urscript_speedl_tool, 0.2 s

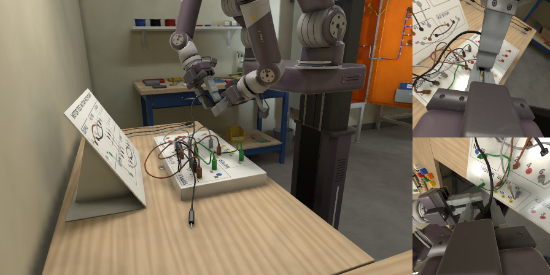R 14 165 888, 43 83 -36, -63 56 54, 40. L 33 192 869, -62 58 52, 64 -1 77, 12. Base. Camera 1210, -1 31 95, 100 3 0

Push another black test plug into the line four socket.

speedl(in_tool([0.009, 0.000, 0.032, 0.00, 0.00, 0.00]), a=5) # right
rq_move(147) # right
speedl(in_tool([0.000, 0.000, 0.000, 0.00, 0.00, 0.00]), a=5) # left
rq_move(255) # left
set_base([0.000, 0.000, 0.00])
